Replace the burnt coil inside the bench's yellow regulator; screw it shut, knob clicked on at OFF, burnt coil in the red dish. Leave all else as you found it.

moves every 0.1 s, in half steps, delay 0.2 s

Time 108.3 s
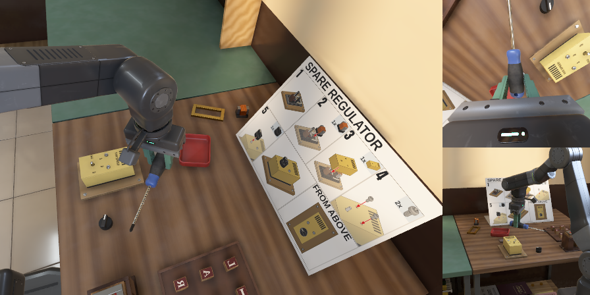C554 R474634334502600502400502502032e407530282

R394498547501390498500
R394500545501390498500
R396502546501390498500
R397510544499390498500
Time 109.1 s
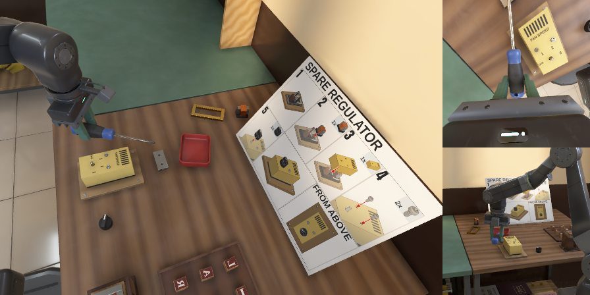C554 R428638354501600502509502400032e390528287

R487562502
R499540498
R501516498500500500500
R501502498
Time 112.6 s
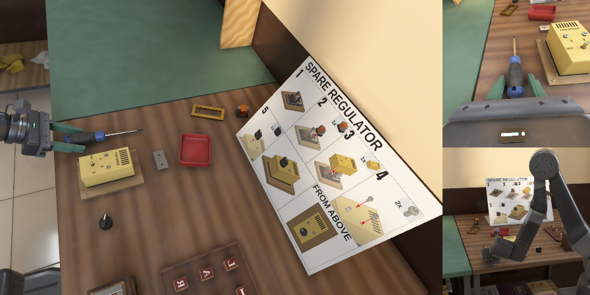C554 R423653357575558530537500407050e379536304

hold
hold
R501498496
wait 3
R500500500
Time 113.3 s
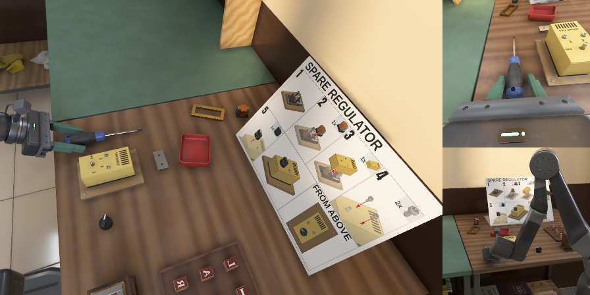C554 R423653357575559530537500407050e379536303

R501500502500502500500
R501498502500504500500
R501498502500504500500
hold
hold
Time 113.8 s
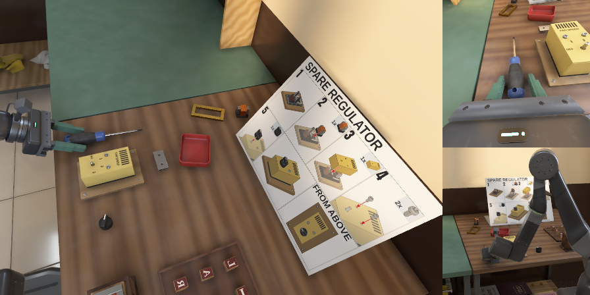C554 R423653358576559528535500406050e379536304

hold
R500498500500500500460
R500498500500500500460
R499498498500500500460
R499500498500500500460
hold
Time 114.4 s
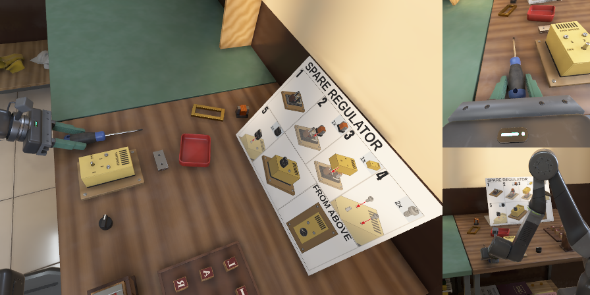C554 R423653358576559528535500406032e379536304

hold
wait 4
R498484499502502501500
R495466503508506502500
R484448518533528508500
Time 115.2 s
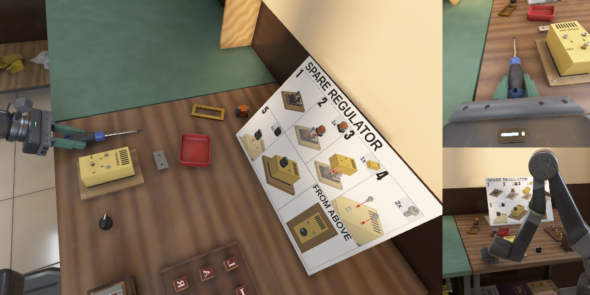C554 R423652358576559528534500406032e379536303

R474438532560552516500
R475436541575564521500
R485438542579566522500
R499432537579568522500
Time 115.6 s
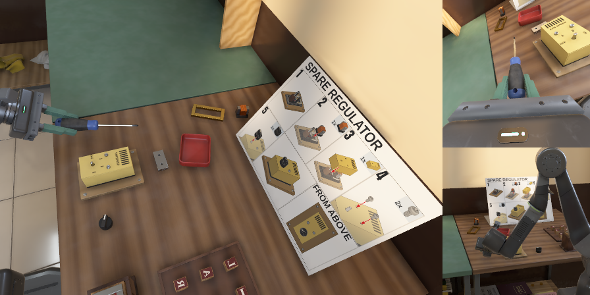C554 R419640365578557524500540408032e374532298

R510422530578568524500
R523414520578570524500
R534410506578572524500
R542410492577572523500
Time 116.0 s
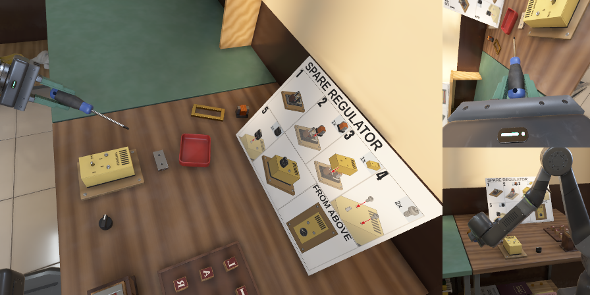C554 R421623372578560518450577460032e374530292

R551410478573574522500
R553414462571578522500
R556422448568580523500
R556430433566582522500
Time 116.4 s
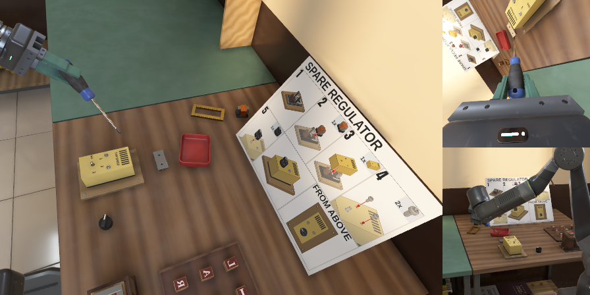C554 R431604367574566509436567538032e378525281

R554438420564584522500
R544452409560586522500
R535470406554584523500
R523502423541568517500
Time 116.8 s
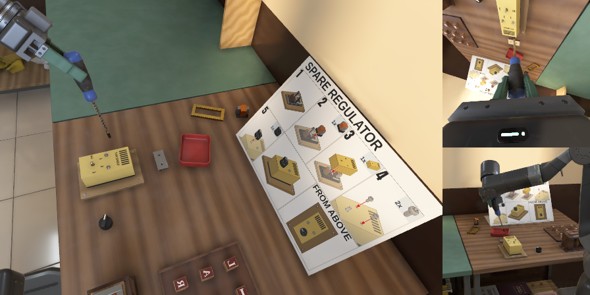C554 R443591351563577500472523593032e381521267

R512530447526546510500
R502536473513524506500
R498526491
R499514498
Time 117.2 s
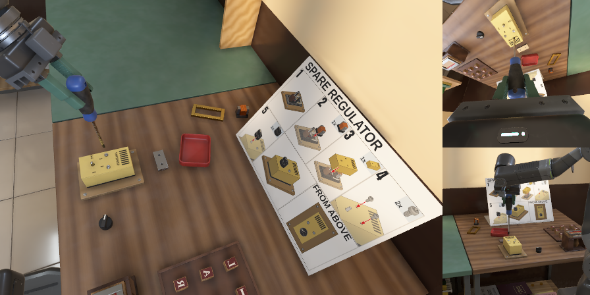C554 R447595338554584496508500600032e381520260

hold
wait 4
R498498501
hold
hold
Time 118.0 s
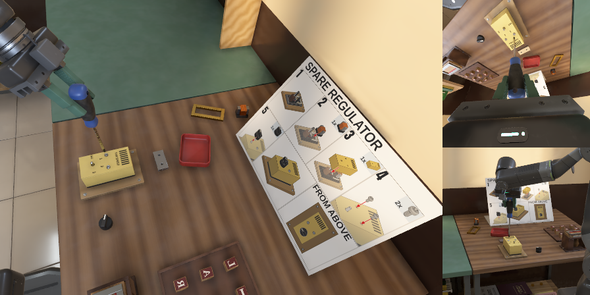C554 R447597338554584496508500600032e381520261

hold
R500506500500500500509
R500514500
R498516499
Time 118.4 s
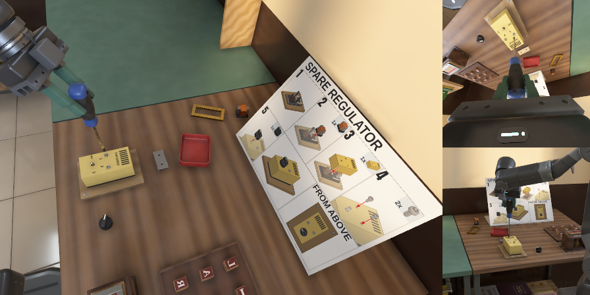C554 R447597339554584496508500600032e382520261

R498514499
R498510499
R501506498
hold
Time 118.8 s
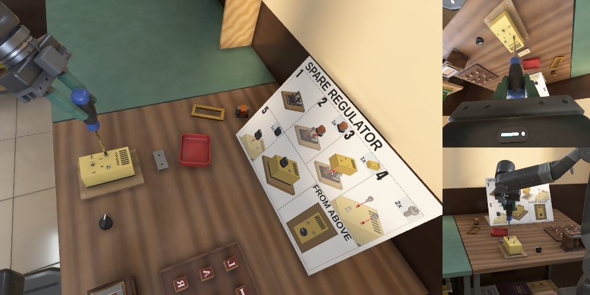C554 R447601339554584495508500600033e382520262

hold
hold
R499504498500500506500
R498504499500500513500
R498506499501500523500
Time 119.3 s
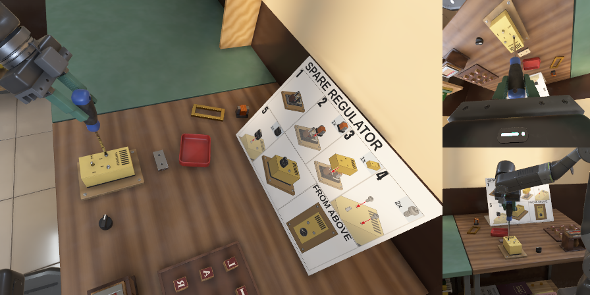C554 R447601339553585496508500600033e382520262

R498504499501502530500
R498504499501500530500
R496504499501500530500
R496502499503500530500
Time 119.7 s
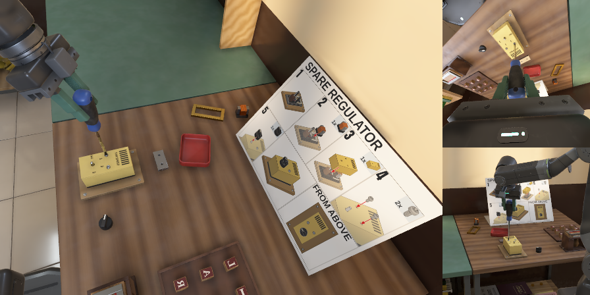C554 R446601339536593497508500600032e384520263

R498500501503500530500
R498500501503500530500
R498498501503500530500
R496498499503500524500
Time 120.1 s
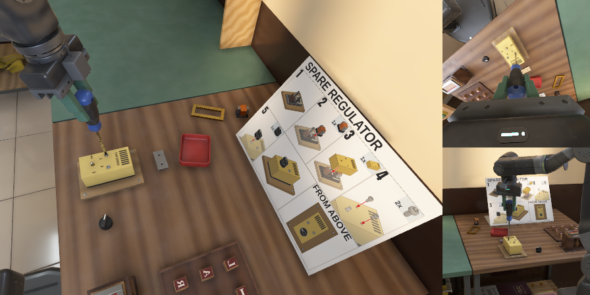C554 R446602339514599499509500600032e387521266

R498498499501500517500
R498498499502500509500
R498500499
hold
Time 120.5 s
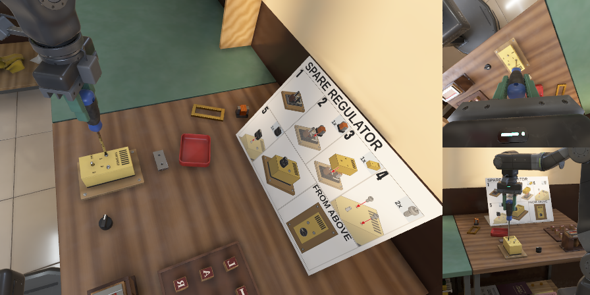C554 R446602339500600499509501600032e390522268

hold
R498500499500500500490
hold
hold
R498500499502492501500
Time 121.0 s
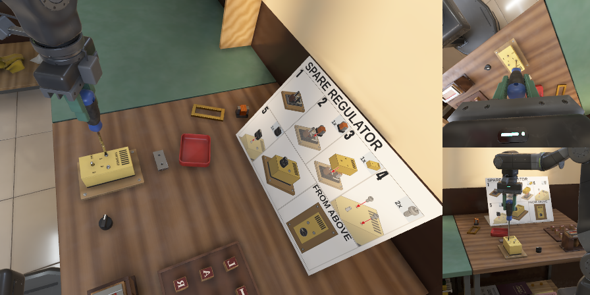C554 R446602339501600500509500600032e390522268

R500500500500456500500
R500502500500416500500
R500502500500398500500
R498502499500394500500
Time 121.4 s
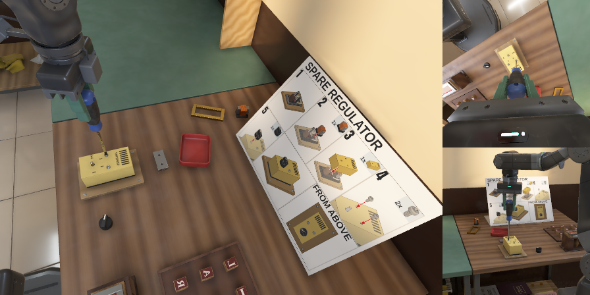C554 R446602339500600499485501599031e390522269

R498500499500394500500
R498500499500394500500
R498500499500394500500
R498500499500394500500
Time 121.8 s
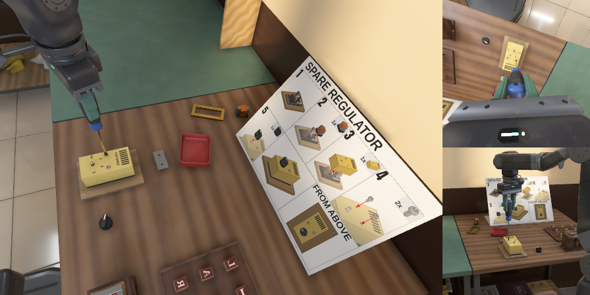C554 R446602339500600500418500558031e390522269

R498500499500394500500
R498500499501394498500
R498500499501394498500
R498500499501394498500
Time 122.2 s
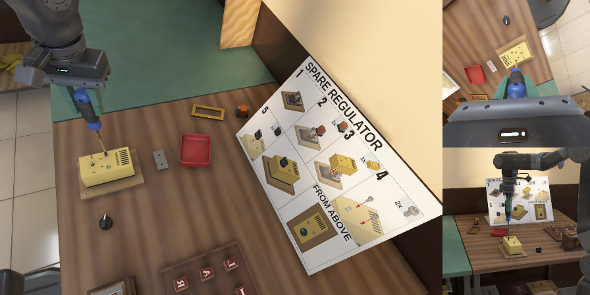C554 R446602339500600500402499480031e390522269

R498500499501394498500
R499500498501394498500
R499500498500394500500
R499500498500396500500
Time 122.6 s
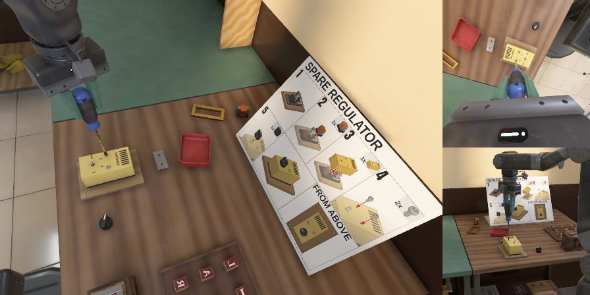C554 R445602339500600499447499415031e390522269

R499500498501396498500
R499500498502394499500
R501500498500394500500
R500500500500402500500
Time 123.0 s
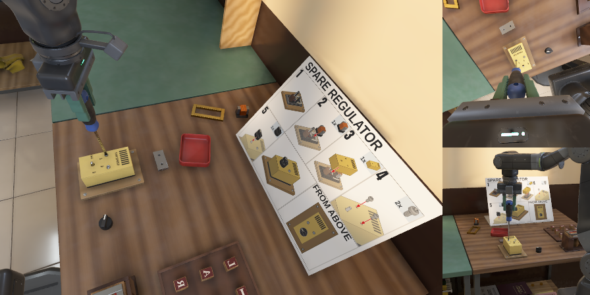C554 R445602339500600500524500403031e390522268

R498500499500438500500
hold
hold
hold
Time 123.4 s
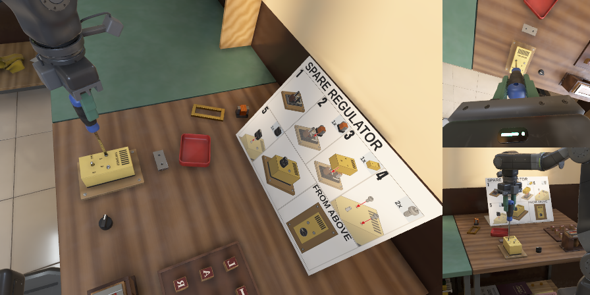C554 R445602339500600499573499432031e390522268

R498494499
R498488499502508501500
R498488499502548501500
R498494499501590498500
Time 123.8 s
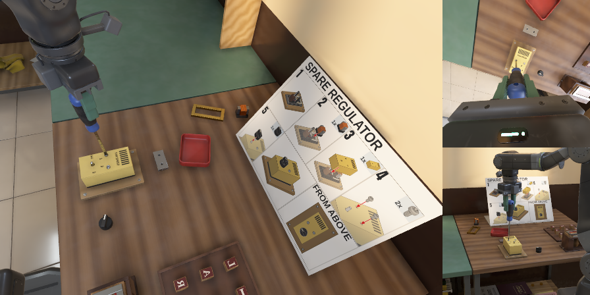C554 R445601339500600500571500430031e390522268

R498498499501608498500
R498500499500612500500
R498498499500614500500
R500498500500614500500
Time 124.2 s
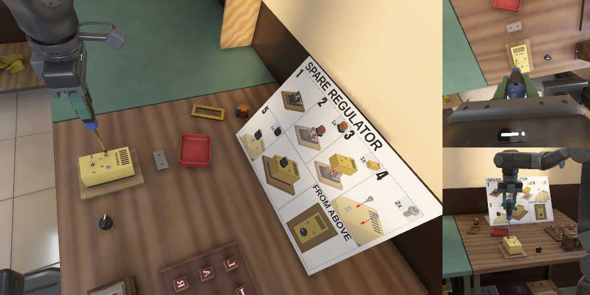C554 R445600339500600500503500400031e389522268

R498498499500612500500
R498500499500612500500
R500498500500612500500
R500498500500614500500
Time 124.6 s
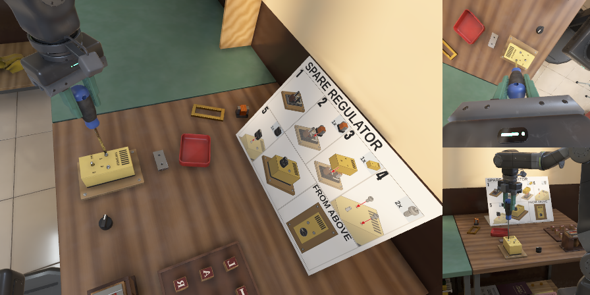C554 R445600339500600500426500433031e390522268

R501498498500614500500
R499498498500612500500
R499498498500612500500
R501498498500614500500
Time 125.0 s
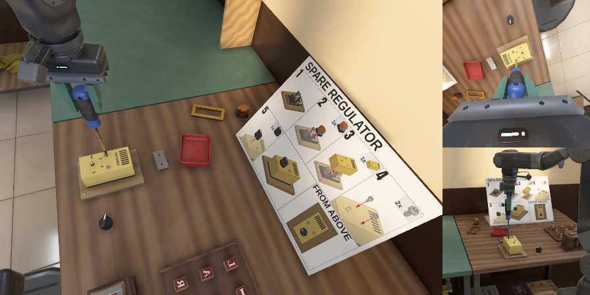C554 R446600339500600500401500513031e390522268

R501498498500614500500
R499500498500614500500
R499498498501614498500
R499498498501612498500
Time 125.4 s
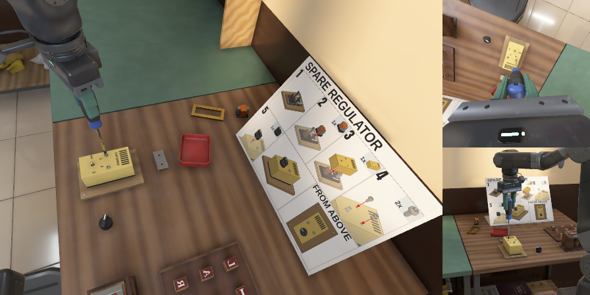C554 R446600339500600499446500584031e390522268

R499498498502612501500
R499498498502614501500
R499498498500614500500
R497498497500604500500
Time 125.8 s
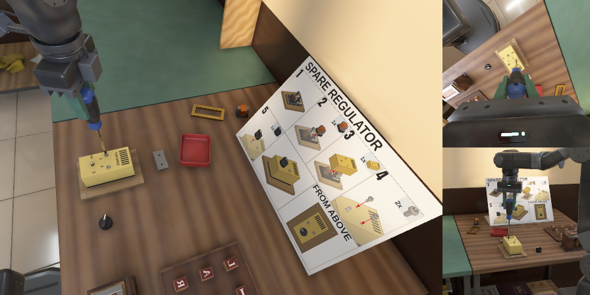C554 R446600339500600500529500596031e390522268

R496498499500564500500
R498498499501522498500
hold
R499498498500500500500
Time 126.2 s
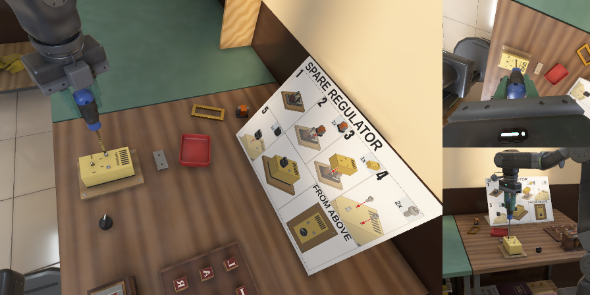C554 R446600339500600500571500570031e390522268

R499500498
R497506497
R497512497500492500500
R496508499500452500500
R498502499500410500500
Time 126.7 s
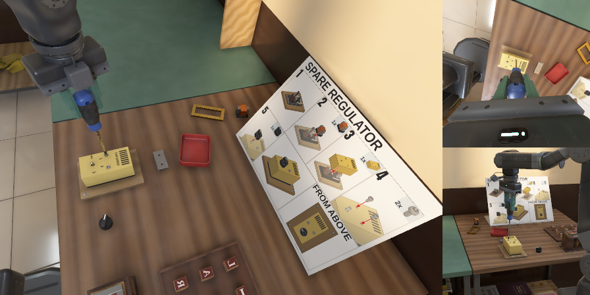C554 R446601339500600500571500570031e390522268

R498502499500392500500
R498502499498388501500
R498502501498386501500
R498502499498386501500
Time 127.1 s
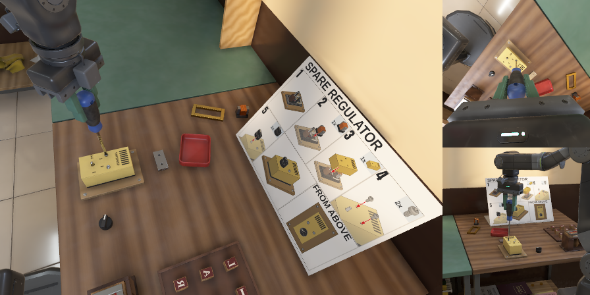C554 R446602339501600500512500599031e390522268

R498502499500386500500
R498502499500386500500
R498502499498386499500
R496502499498386499500
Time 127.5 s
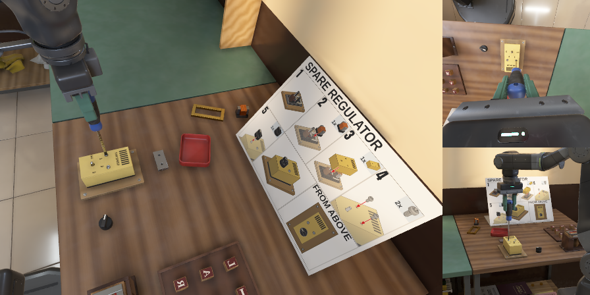C554 R446602339500600500432500574031e390522268

R496502499498386499500
R496502499498386499500
R498502499498386499500
R499502498500386500500
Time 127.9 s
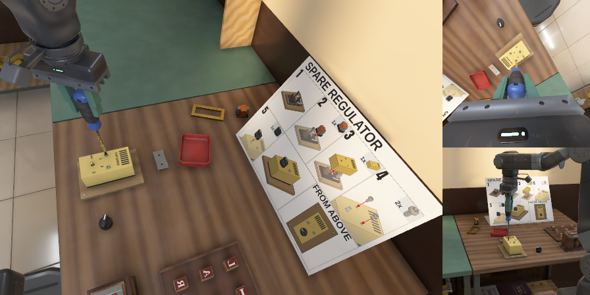C554 R445602339500600500400500496031e390522268

R499502498500386500500
R497502497500386500500
R496502499498386499500
R497502497498386499500
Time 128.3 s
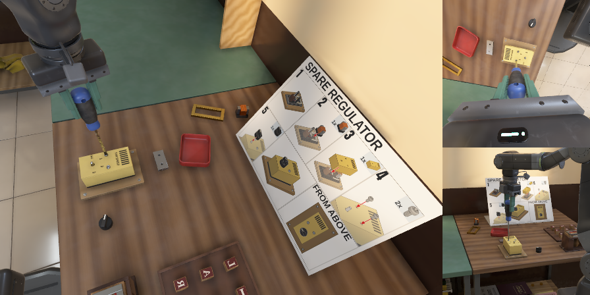C554 R445602339500600500438500422031e390522268

R499502498500386500500
R499502498500386500500
R499502498500386500500
R499502498500392500500
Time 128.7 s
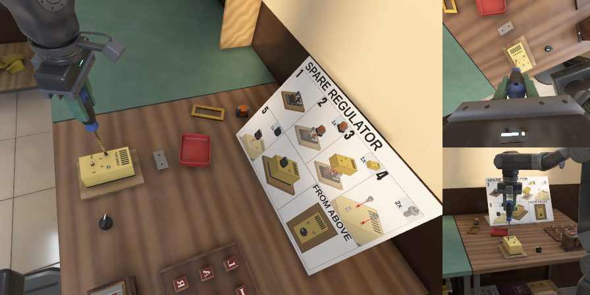C554 R445602339500600500520500402031e389522268

R499502498500434500500
R498502499500476500500
hold
hold
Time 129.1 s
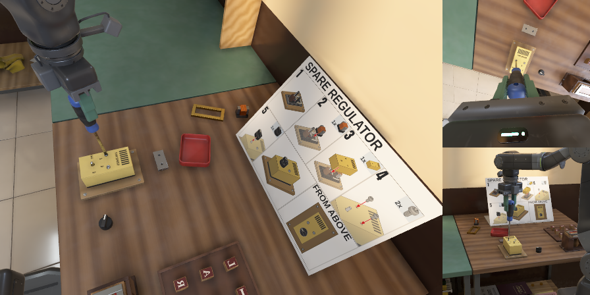C554 R445602339500600500573500431031e389522268

R498496499
R498490499500508500500
R498490499500548500500
R498494499500592500500
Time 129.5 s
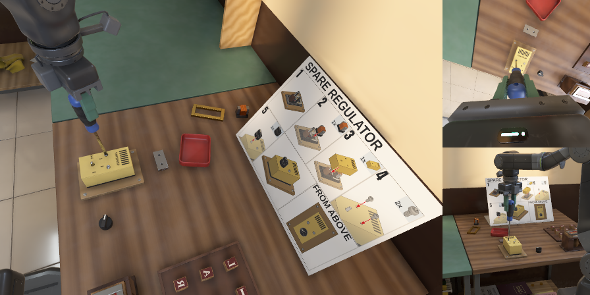C554 R445601339500600500572500431031e389522268

R498498499500610500500
R498498501500612500500
R498498501500612500500
R498498499500614500500
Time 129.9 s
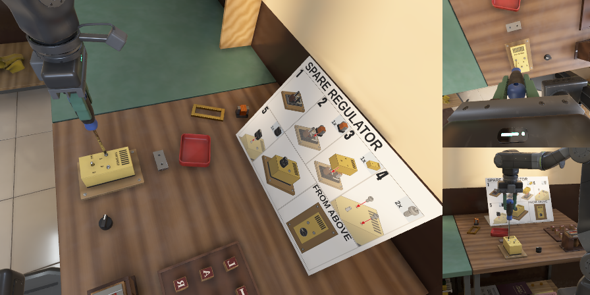C554 R445600339500600500503500400031e389522268

R500500500500614500500
R500500500500612500500
R500498500500612500500
R499498498500614500500
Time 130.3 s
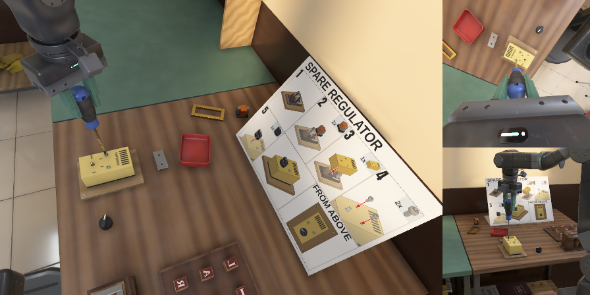C554 R445600339500600500426500433031e390522268

R499498498500614500500
R501498498500612500500
R501498498500612500500
R499500498500614500500
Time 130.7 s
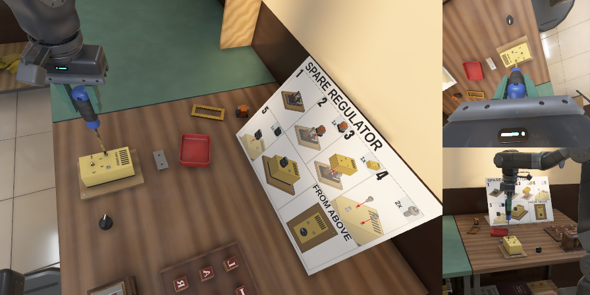C554 R446600339500600500401500513031e390522268

R499498498500614500500
R499498498500612500500
R499498498500612500500
R499498498500614500500
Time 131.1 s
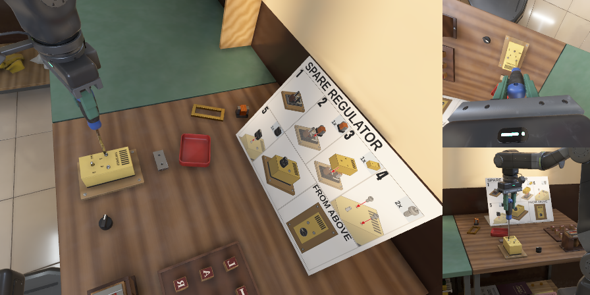C554 R446600339500600500445500584031e390522268

R499498498500614500500
R499498498500614500500
R498498499501614498500
R496500499501604498500
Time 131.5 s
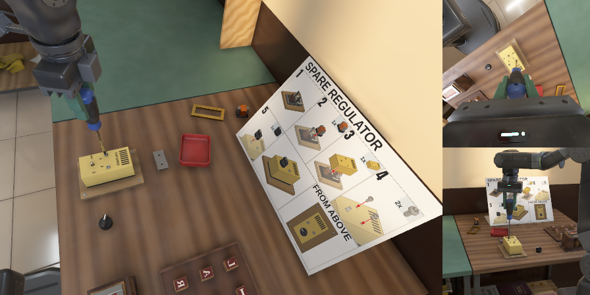C554 R446600339500600500529500596031e390522268

R497506497500564500500
R499510498500514500500
R500506500500456500500
R498502499500410500500
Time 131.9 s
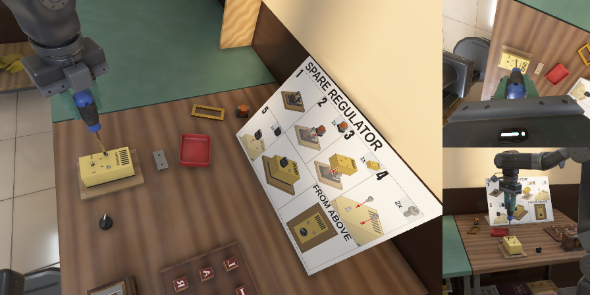C554 R446602339500600500570500572031e390522268

R498502499500390500500
R498502499500384500500
R498502501498384501500
R498502501498386499500
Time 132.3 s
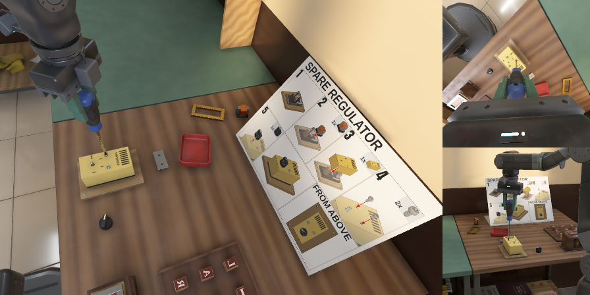C554 R446602339501600501501499600031e390522268

R498502499500386500500
R498502499499384502500
R498502499498384499500
R496502499498384499500
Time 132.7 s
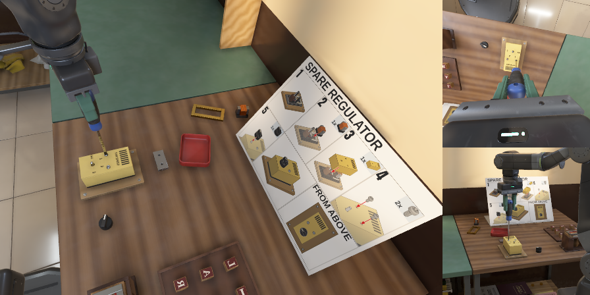C554 R446601339500600500425500566031e390522268

R496502499500384500500
R496502499498386499500
R496502499498386499500
R498502499500384500500
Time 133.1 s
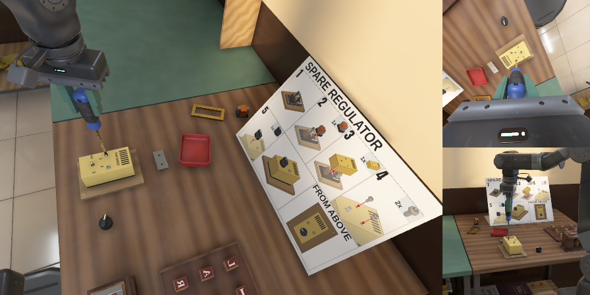C554 R445601339500600500401500486031e390522268

R499502498500384500500
R497502497500384500500
R497502497500384500500
R498502499498386499500
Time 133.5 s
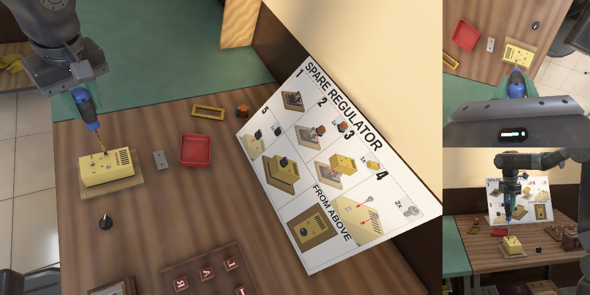C554 R445601339500600500447500415031e390522268

R498502499498386499500
R499502498500384500500
R499502498500384500500
R499502498500392500500
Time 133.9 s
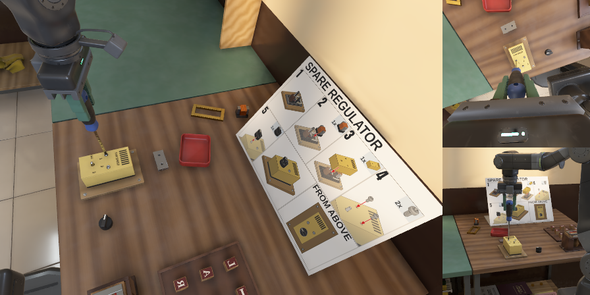C554 R445601339500600500530500405031e390522268

R499502498500432500500
R498502499500476500500
R498502499
hold
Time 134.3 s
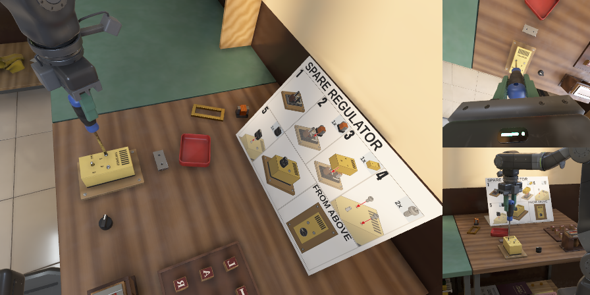C554 R445601339500600500573500432031e389522268

hold
R498496499
R498490499500506500500
R498490499500546500500
R498494499500590500500
R498498499500610500500
